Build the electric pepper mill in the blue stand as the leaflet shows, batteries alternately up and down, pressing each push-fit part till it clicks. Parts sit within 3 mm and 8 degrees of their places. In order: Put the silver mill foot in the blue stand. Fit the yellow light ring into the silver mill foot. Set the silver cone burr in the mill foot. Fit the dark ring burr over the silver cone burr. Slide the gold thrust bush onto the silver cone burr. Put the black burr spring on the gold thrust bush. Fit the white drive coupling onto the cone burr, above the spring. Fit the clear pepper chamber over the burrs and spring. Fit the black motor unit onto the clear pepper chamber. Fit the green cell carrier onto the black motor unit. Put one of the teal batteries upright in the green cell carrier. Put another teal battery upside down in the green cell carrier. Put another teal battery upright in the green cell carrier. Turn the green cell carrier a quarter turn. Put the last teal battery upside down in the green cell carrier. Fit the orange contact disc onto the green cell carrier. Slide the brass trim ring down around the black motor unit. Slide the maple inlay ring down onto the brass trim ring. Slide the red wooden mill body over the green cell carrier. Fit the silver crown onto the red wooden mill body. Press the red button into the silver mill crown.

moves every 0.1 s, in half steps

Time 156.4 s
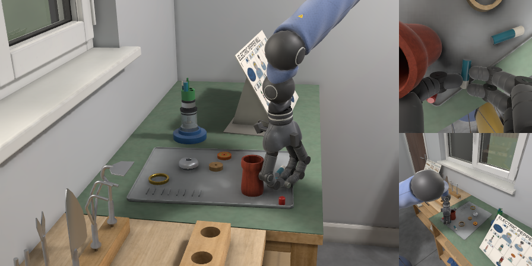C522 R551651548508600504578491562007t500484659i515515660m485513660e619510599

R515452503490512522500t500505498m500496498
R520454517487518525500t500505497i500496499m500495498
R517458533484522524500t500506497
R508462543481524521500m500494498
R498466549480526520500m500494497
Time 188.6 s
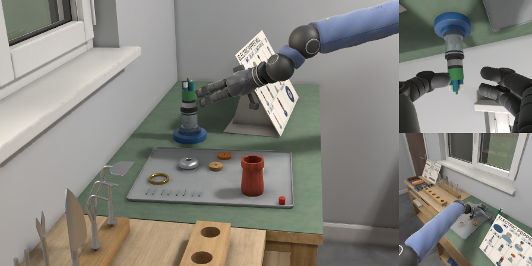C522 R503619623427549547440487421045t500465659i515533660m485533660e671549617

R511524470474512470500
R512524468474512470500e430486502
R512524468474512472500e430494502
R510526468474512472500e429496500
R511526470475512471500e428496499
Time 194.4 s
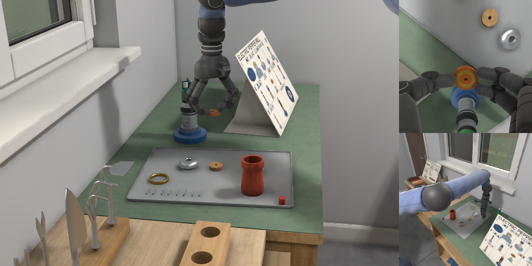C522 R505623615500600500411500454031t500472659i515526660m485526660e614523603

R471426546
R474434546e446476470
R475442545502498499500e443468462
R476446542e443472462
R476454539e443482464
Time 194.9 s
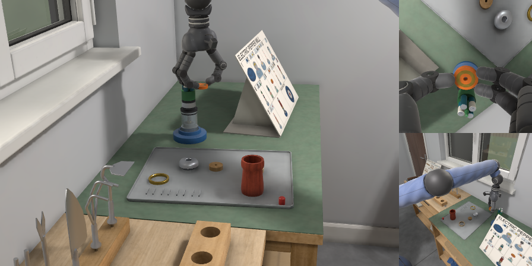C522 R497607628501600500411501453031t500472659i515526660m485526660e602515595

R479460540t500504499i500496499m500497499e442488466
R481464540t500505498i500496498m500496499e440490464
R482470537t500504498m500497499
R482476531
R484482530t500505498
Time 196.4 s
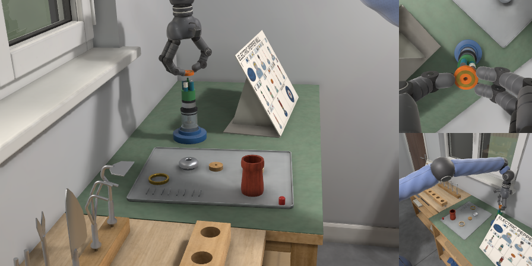C522 R487603643505600504412506454031t500472659i515526660m485526660e579510578

R502518496e486510496
R504516499e487514500
R506516498e487514500
R503514497e487512498
R503512497e486510496
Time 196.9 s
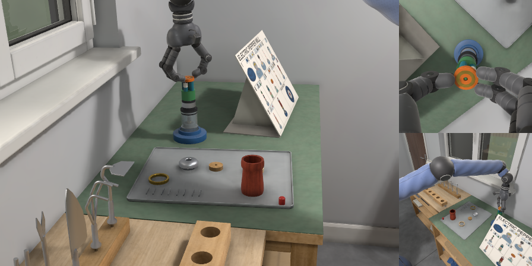C522 R487607643505600505412506454031t500472659i515526659m485526660e580509578

R504516499m500496499e486512499
R503520500t500506498i500495499e487514500
Rm500495499
Rm500495498
hold
R503514497
hold
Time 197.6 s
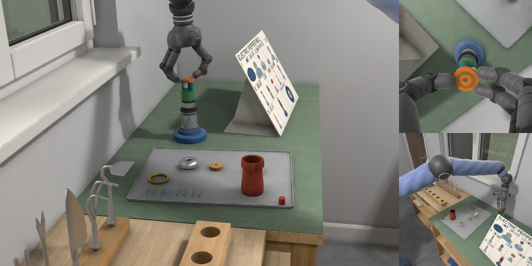C522 R488608643505600505412507454032t500471657i515526659m485525659e579508577

hold
R502504499t500505499i500496499m500497499
R502498499t500502500i500499500m500499500
R503496500t500499500i500501500m500501500
R504494499t500498500i500502500m500502500
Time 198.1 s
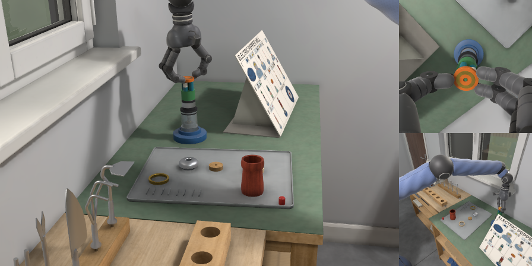C522 R487608643505600505412507454033t500471657i515526659m485526660e579508577

R505482496t500496501i500504500m500503500
R503470492t500501500i500500499m500499500
R505474472t500495501i500506500m500507500
R508490445498500501500t500492507i500510507m500511507e515476495
R509512421e525478505
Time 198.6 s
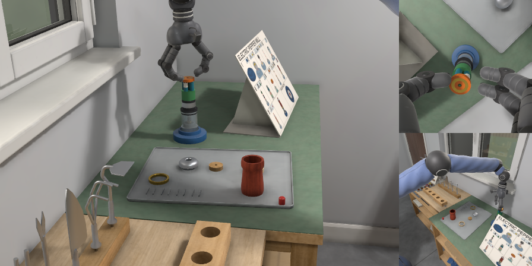C522 R488604637504600505412506454044t500466659i515532661m485532661e583502576

R509528406498500501500i500507506e530496519
R503540402497500503500e525512526
R499542403
R495544402496500501500
R490542403
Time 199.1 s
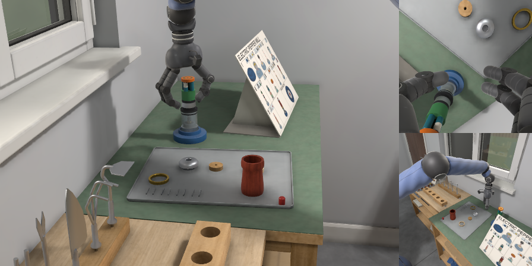C522 R487617608503600504411504454055t500461665i515539666m485539667e592502581

R482542405497500503500t500499501
R476542407497502503500
R472544408
R466542411497500503500
R461542412e451536489
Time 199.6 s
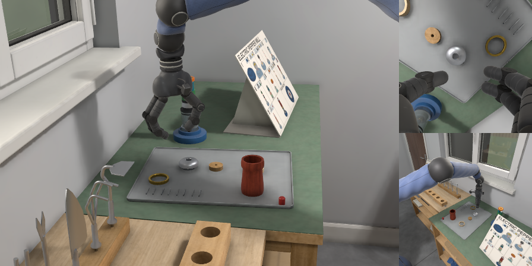C522 R478629583502600503411503454056t500460666i515539666m485539667e585509582

R457542416495500504500e446536483
R456546422
R461550430
R477544454497500503500
R489532478
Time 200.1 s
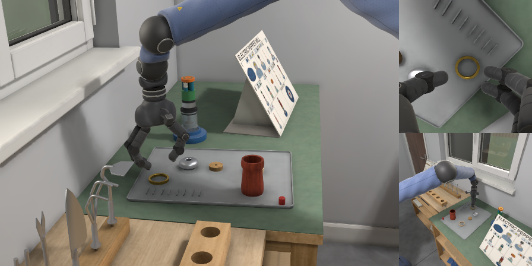C522 R468643566501600501411501454056t500460666i515539666m485539667e573517577

R499512493
hold
R502496499
hold
R503500500
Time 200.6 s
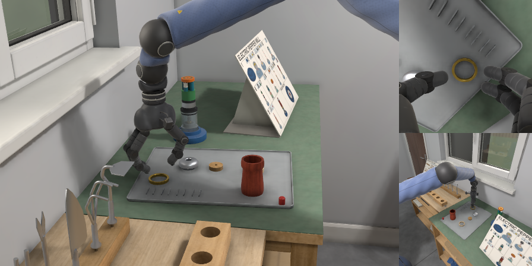C522 R468644565500600500411500454056t500460666i515539666m485539667e572518577

R504506502
R503514503
R503528503
R501536502
R503530500
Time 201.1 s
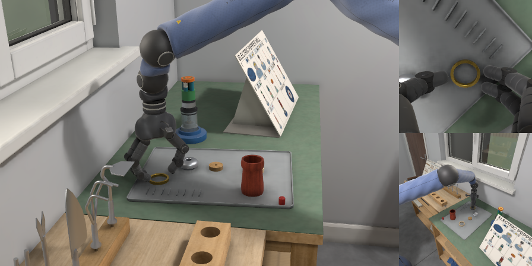C522 R468652566500600500411500454056t500460666i515539666m485539667e570522578

R503518500t500502497i500496494m500496494
R503508500t500512493i500488493m500488493
R503504497
R503502497i500491498m500491498
R503502500t500496502i500502499m500501499
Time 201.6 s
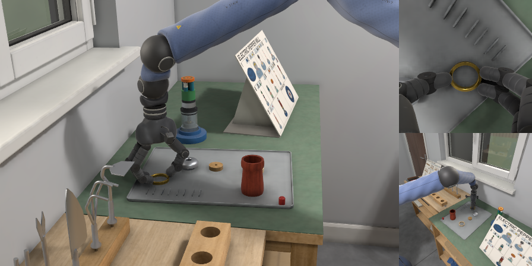C522 R468654566500600500411500454043t500466660i515531661m485532662e570524579

R503504500t500498502i500500498m500500498
Rt500501501m500500498
R503500500t500501501i500500499m500500499
hold
R502496499
hold
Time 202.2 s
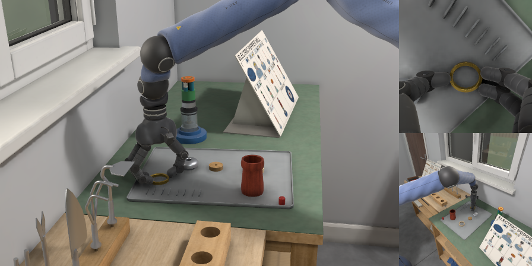C522 R468654566500600500411500454046t500464662i515533660m485533660e570524579

R502496499t500503498i500498500m500498500
Rt500503497
R503494500
Rt500503498i500497500m500497499
hold
Rt500504498i500496499m500496499
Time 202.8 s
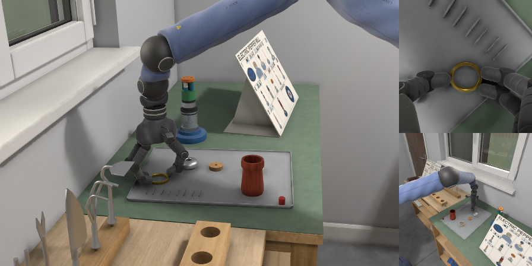C522 R468654566500600500411500454045t500465660i515533660m485533660e570524579

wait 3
R503494497
hold
R504494499
hold
hold
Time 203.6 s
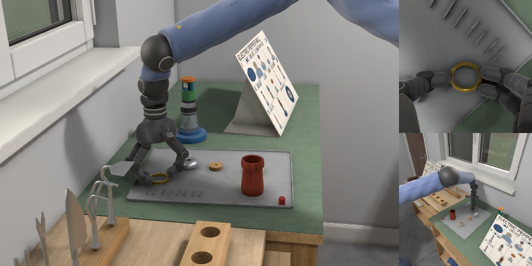C522 R468654566500600500411500454045t500465659i515532660m485533661e570524579

hold
R503478500
R505458506
R511436528e514474498
R517422551e521466500
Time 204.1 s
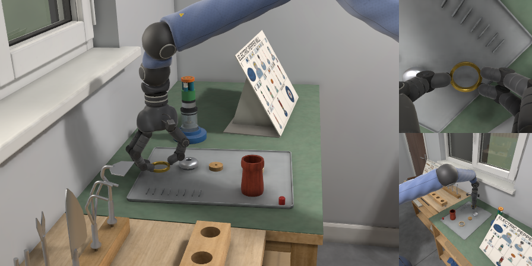C522 R469644571500600500411500454045t500465659i515532660m485533661e573520579

R521414564e525466502
R522416571e524470500
R521422574e520470496
R521422577e516468491
R524426580e512472490
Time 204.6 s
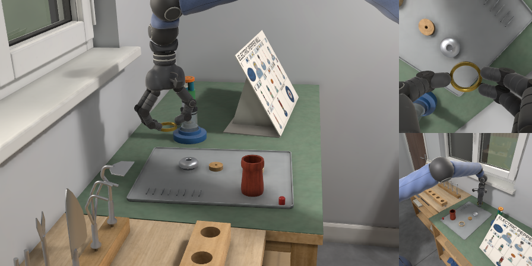C522 R474625589499600499411499454045t500465659i515532660m485533661e583509581

R523428583e509476489
R523432583e504482489
R525434587e498482486
R526440588503498500500e493486485
R527446590e487492485
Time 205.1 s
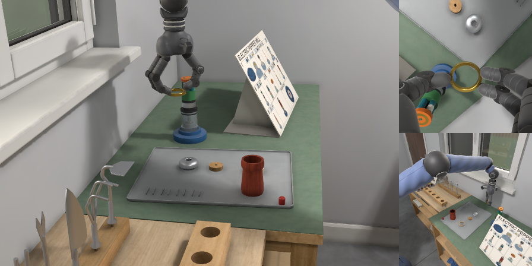C522 R480608613499600499411499454045t500465659i515532660m485533661e588502579

R528450594e479500484
R527456596e471506485
R527468596e465516487
R526480588
R521498561
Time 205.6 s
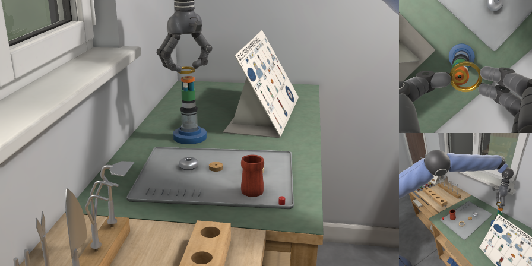C522 R487598640499600499411499454045t500465659i515532660m485533661e584502576

R512512529
R507510508
hold
hold
hold
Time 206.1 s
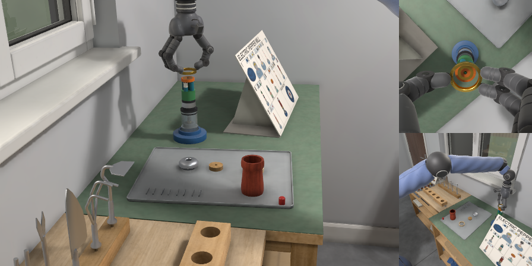C522 R488600643499600500411500454045t500465659i515532660m485533661e584504577

hold
hold
R504498499
R503498497
R503498497
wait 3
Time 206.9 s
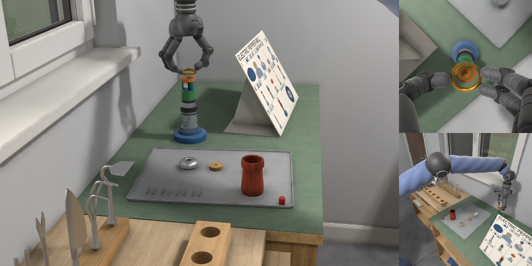C522 R488601643500600500411500454045t500465659i515532660m485533661e584504577

R504508499498500501500
R504522499497500500500
R504532499
R502536499
R503540497
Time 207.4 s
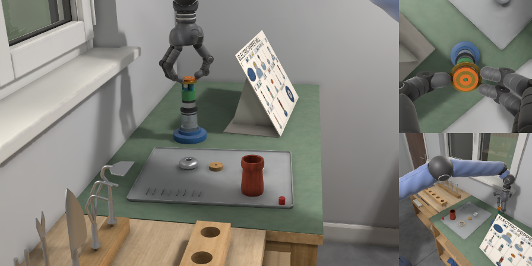C522 R488609643500600499411499454045t500465659i515532660m485533661e583508580

R504540499
R504528499
R504514499
R503502497
hold
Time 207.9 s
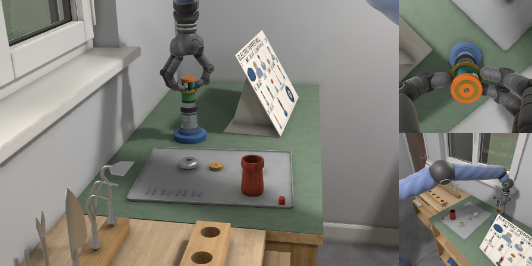C522 R488615643500600499411499454045t500465659i515532660m485533661e584511583

hold
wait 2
R503508497
R503522497
R504534499
R504542499
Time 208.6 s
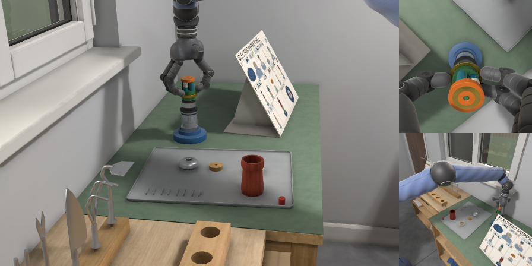C522 R488620643500600499411499453045t500465659i515532660m485533661e585514584

R504544499
R504538499
R505524496
R505514496
hold
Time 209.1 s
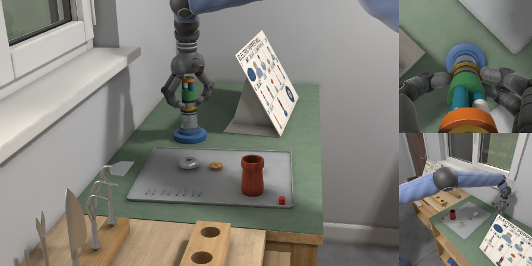C522 R488630643500600499411499454045t500465659i515532660m485533661e585519588

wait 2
R503496497m500497499
Rt500501500i500499500m500499500
Rt500500501i500501500m500501500
R505492496t500498503i500502500m500502500
R505478496t500496506i500504502m500504502
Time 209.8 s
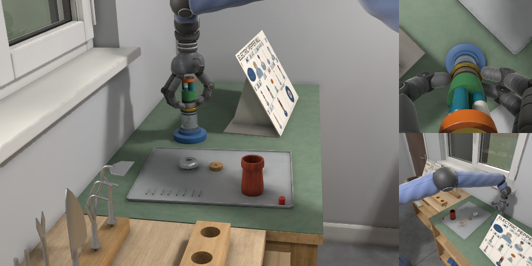C522 R488629643500600499411499454047t500464661i515534661m485534661e586519588

R503460497t500497505i500506506m500506506
R502430499t500498501m500504505
R503406497
R502392496i500500501
R503394497
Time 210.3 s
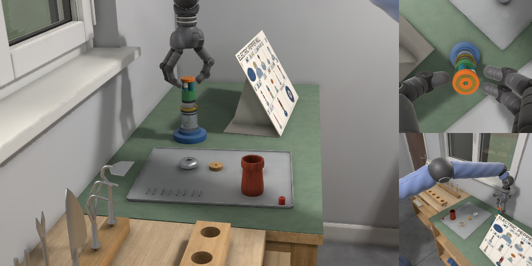C522 R488607642499600499411499454055t500461664i515539666m485539666e585509582

R505410496e472470458
R508434491t500499501e480474467
R519468473e512474487
R533500456e539474506
R544520441e558474516
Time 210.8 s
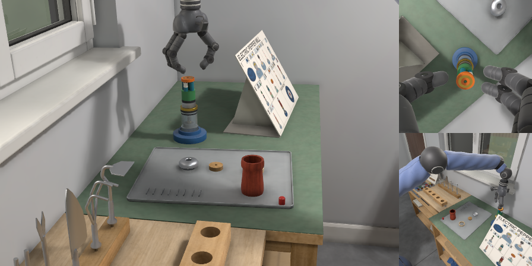C522 R492598636500600499411499454056t500460664i515539666m485539666e590497577

R551536430e565472518
R554546422e566484525
R556548421e563500533
R555548423e557512536
R555550423e551514532
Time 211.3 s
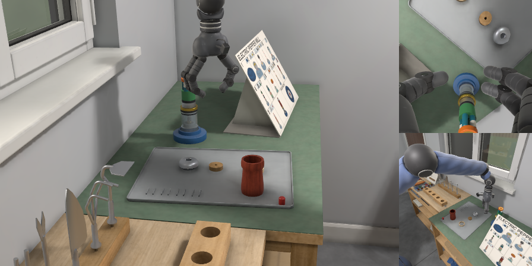C522 R507612615499600500411499454056t500460664i515539666m485539666e611492584

R555550423
R556548421
R556548421
R555550423500502500500
R554550422
